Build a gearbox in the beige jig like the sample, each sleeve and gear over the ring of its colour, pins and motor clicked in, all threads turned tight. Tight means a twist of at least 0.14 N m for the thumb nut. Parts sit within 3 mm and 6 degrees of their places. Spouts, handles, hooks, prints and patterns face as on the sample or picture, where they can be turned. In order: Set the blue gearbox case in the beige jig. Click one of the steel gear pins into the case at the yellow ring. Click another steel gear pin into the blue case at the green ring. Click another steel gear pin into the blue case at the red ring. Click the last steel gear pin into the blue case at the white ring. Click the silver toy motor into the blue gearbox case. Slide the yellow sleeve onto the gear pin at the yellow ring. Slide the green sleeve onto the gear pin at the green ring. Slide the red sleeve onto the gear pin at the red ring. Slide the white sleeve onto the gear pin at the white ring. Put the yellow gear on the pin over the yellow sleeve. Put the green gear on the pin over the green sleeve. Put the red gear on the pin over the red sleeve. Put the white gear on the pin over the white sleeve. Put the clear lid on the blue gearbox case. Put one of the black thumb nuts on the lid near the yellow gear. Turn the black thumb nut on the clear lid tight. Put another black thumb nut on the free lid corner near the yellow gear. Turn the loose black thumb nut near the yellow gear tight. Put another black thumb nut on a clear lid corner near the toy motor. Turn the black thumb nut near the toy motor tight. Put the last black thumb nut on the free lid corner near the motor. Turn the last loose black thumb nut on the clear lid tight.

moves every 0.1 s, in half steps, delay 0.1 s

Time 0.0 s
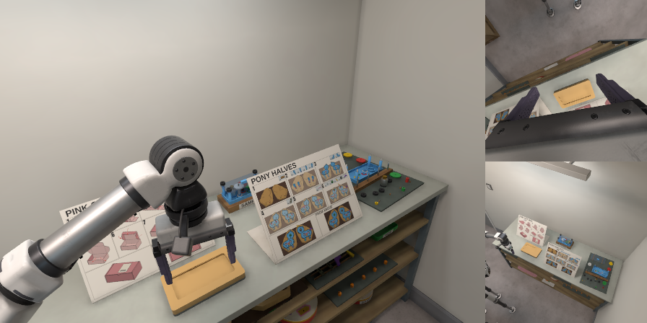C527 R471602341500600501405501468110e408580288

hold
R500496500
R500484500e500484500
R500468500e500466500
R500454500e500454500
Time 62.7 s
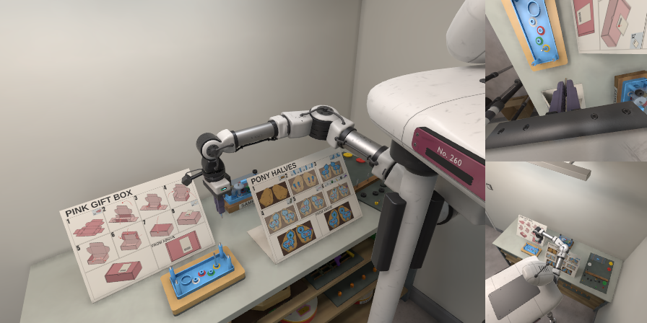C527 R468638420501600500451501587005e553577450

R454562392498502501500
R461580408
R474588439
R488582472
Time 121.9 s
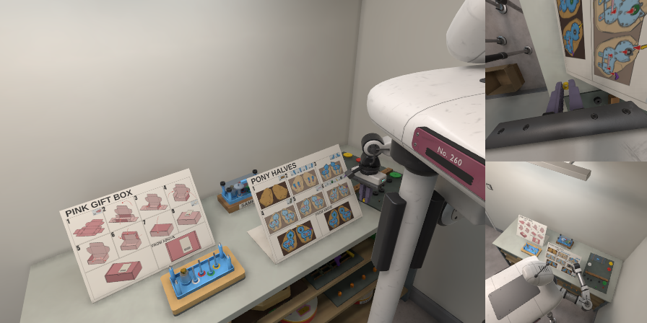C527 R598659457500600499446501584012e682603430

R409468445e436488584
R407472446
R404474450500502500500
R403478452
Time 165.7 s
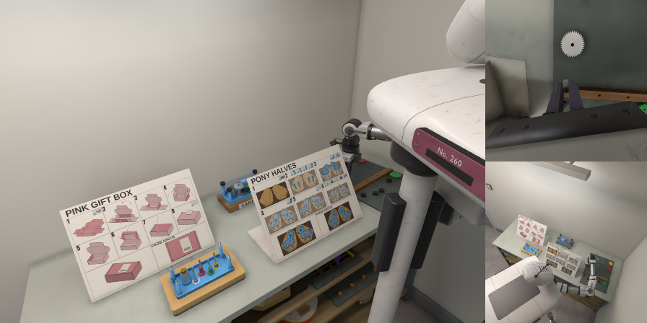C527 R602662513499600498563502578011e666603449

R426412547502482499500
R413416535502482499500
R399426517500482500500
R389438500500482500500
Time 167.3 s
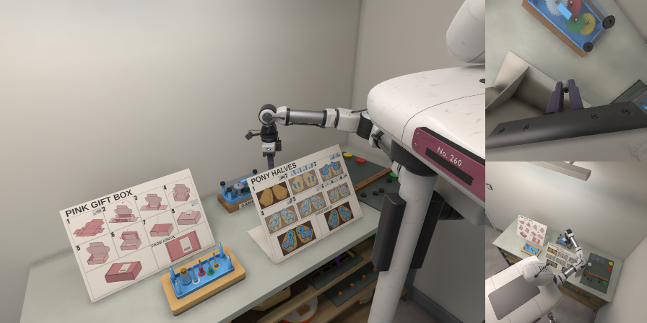C527 R513639489500600498513502599011e600589470

R394514426500482500500
R394514426500482500500
R395514423501480502500e401512477
R399512421501480502500e405512471
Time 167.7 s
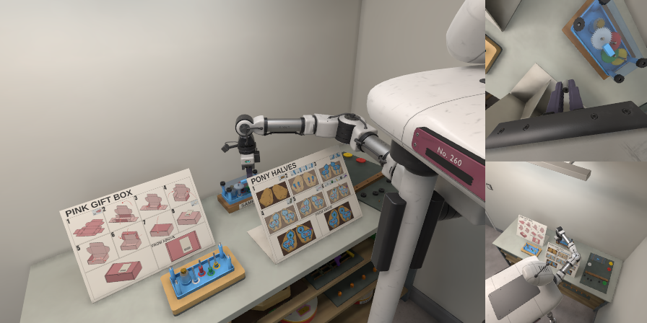C527 R491642473501600499500501600011e580591467

R400512419500482500500e404510463
R401512416500482500500
R404512413501482502500
R408510411501480502500
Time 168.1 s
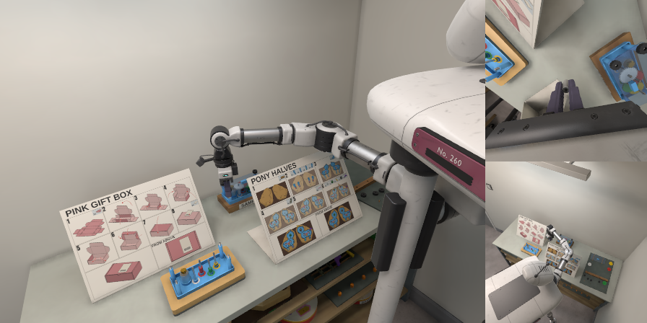C527 R470644456501600499486502599011e560592458

R412510405500480500500
R417508398500482500500
R428508392501482502500
R443504387499482503500
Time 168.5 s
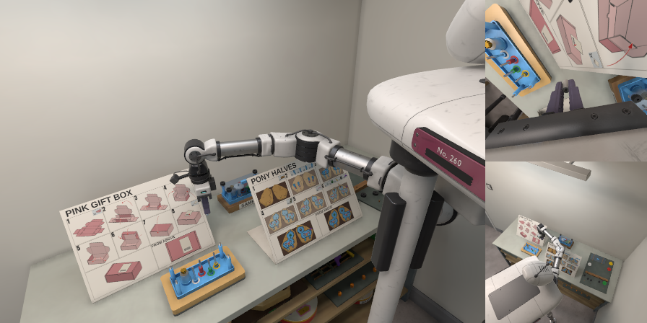C527 R453646435501600499473501596011e542593444

R464502380498480501500
R483500374500480500500
R495504372500482500500
R502512377500484500500
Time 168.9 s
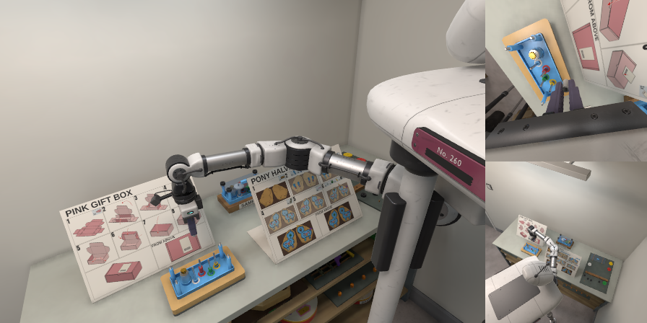C527 R448646409501600499460501592011e534593435

R502524403500486500500
R500532435500488500500
R501532467498492501500
R502526488
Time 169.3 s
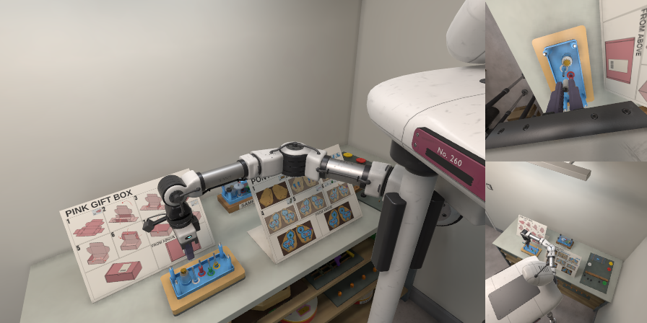C527 R448652394501600499452501588011e531596430

R500520500
R498516501
R498510501
R500506500
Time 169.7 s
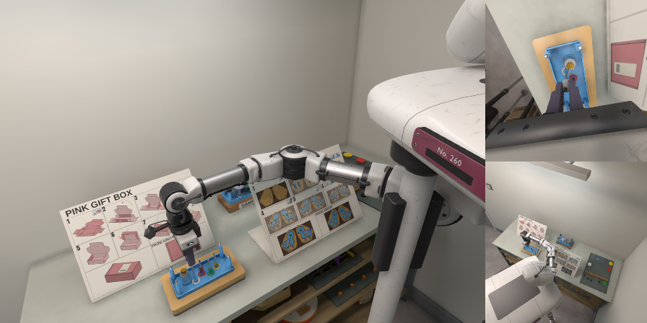C527 R448656394501600499452502588011e531597430

hold
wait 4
R501504502
R503506501
R503508501
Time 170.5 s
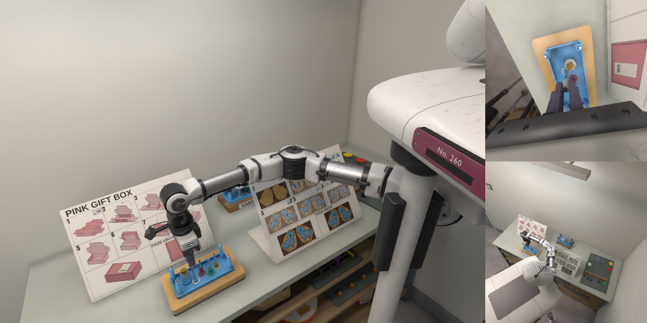C527 R448656394501600499452501588011e531598431

R502508499
R500508500
R500508500
hold
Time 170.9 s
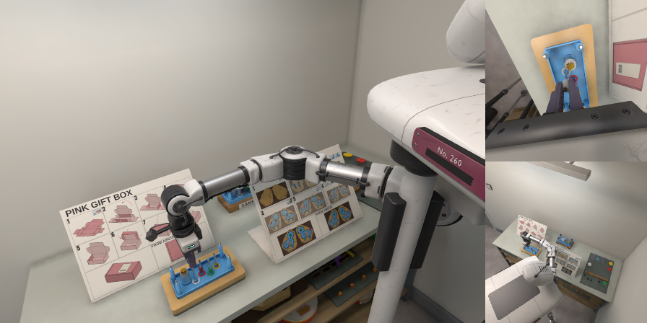C527 R449658394501600499452501588011e531599431

hold
hold
R500516500
R500532500
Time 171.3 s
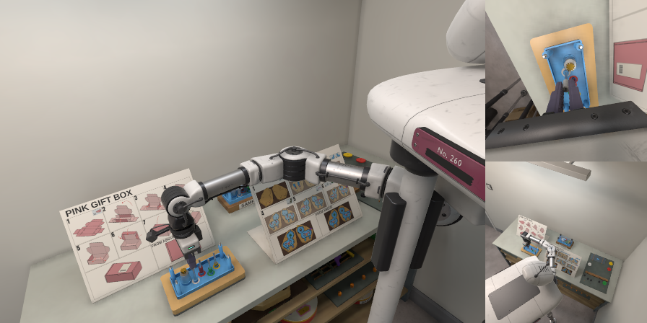C527 R449659394501600499452501588011e531599431

R500542500
R500542500
R500538500
R500530500
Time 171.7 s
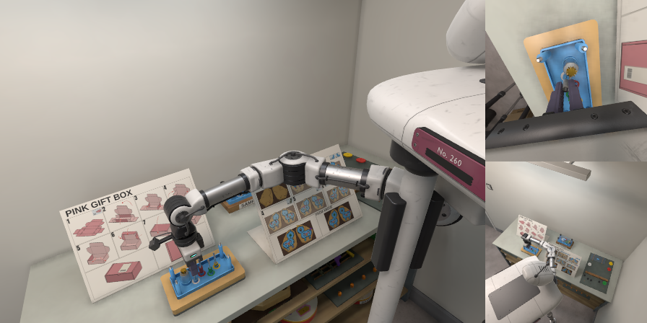C527 R449668394501600499452501588011e531603431

R500520500
R500512500
hold
hold
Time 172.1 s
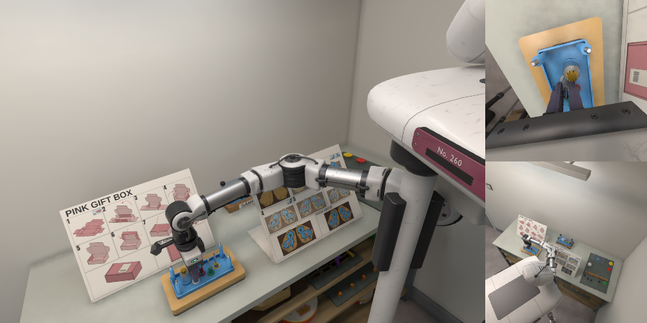C527 R449671394501600499452501588011e531605430

R500502500500500500511
hold
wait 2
R500502500
hold
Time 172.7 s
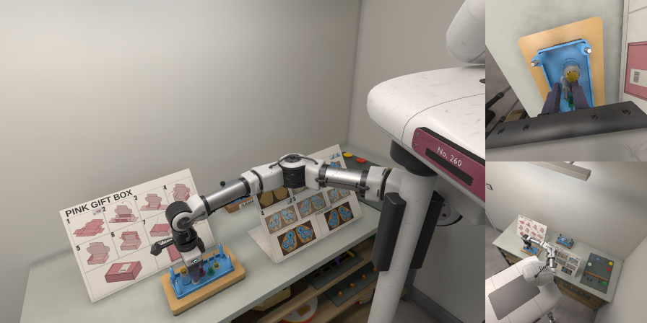C527 R449671394501600499452501588022e531605430

R500486500
R500462500
R503432507500502500535
R507404521499508503500
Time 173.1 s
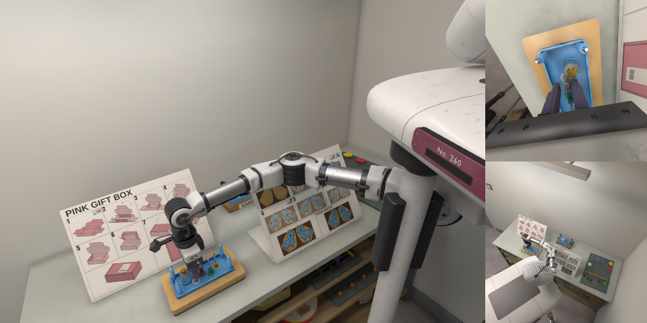C527 R449664394501600499452501588022e531601431

R517406554497516503500e531462541
R532434595496526506500
R543464625497532508500
R546478637497534508500
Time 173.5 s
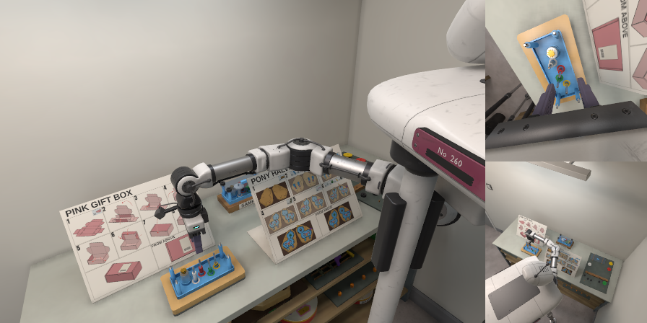C527 R455649412496600497468501595057e542595444

R545486635499534507500
R546490637499534507500
R547492636499534509500
R551494635499534509500
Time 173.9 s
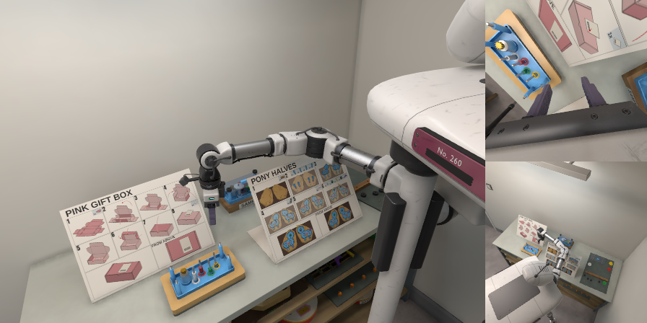C527 R464646440489599498492501600057e559594458

R557494632499534509500
R564496629501534508500
R571498626501534508500e589508536
R578498621501534508500e591510531
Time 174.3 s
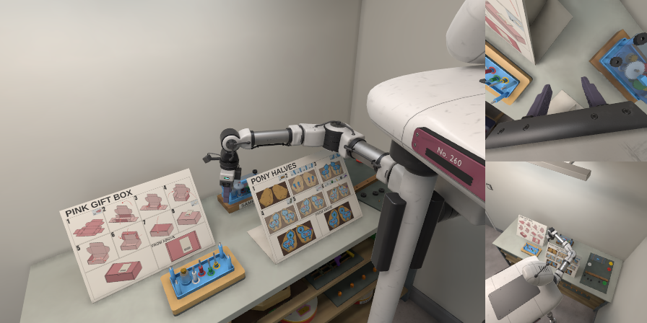C527 R477646467483599502516501599057e577595466

R585500618501534508500e592510526
R593500610503534507500
R599502605503534507500
R605504599503534507500
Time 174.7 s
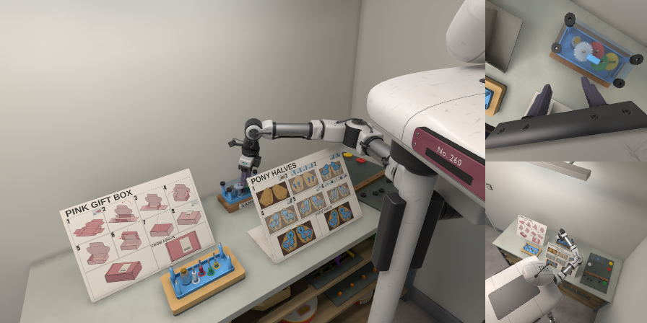C527 R496646491478597508540501592057e598597471

R611504596505534507500
R615506590506534508500
R619508584505534507500
R622508581505534507500
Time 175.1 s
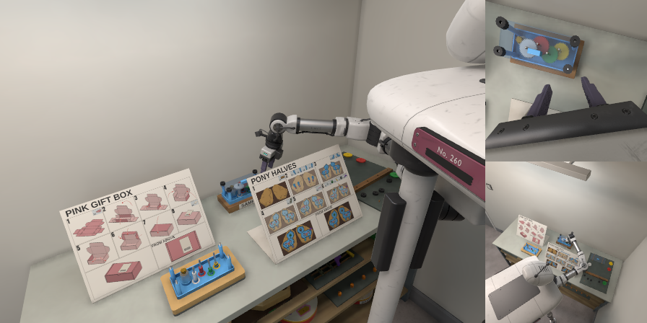C527 R520647510476596517561501579057e619598470

R624508575507534506500
R624508577507534506500
R624508577507534506500e579514475
R623510580507534506500e570516475
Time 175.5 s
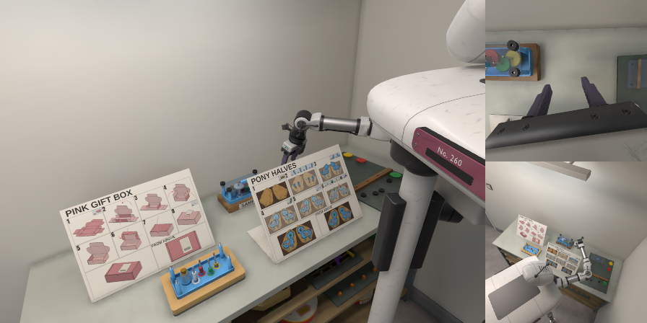C527 R546648526477594527579501562057e638600466

R622510581508534503500e561512476
R622510583508534503500
R621510585508534503500
R621512585508534503500
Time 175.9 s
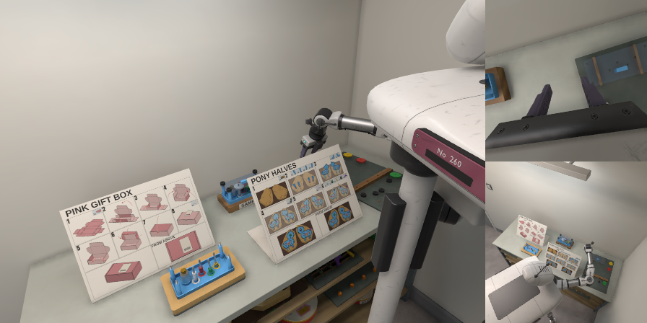C527 R572651543483591537591501540057e649602461

R619512586510534502500
R619514586510536502500
R618516589509536501500
R617518591509534501500
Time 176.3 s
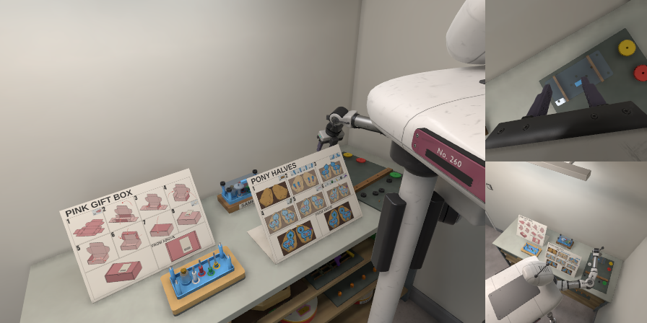C527 R597654561492589546599501516057e652604459

R615520592511534500500
R614524593511534500500
R606532585511532500500
R594542577508530499500
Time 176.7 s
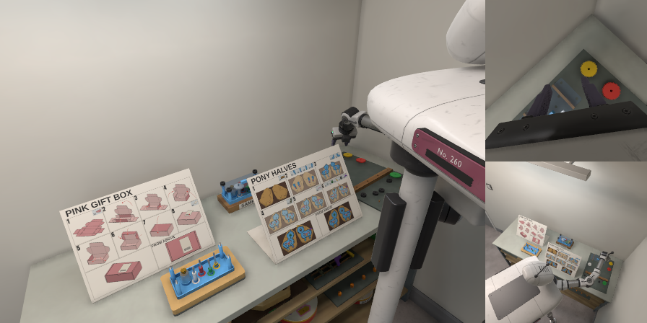C527 R621659579503586552600501492057e645607462

R567548556506524499500
R531546528506514498500
R508534509504506498500
R499516503
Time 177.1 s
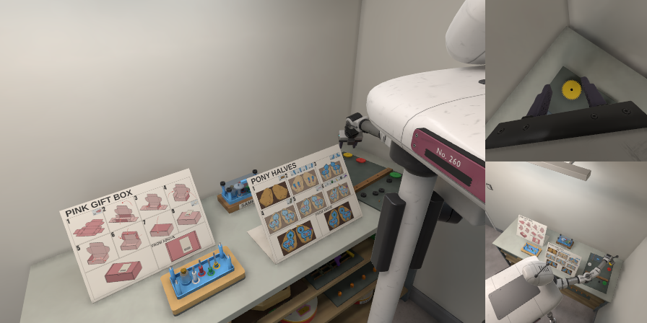C527 R630668586510584554598501481057e637611466

R498504501
hold
hold
hold
R503518492
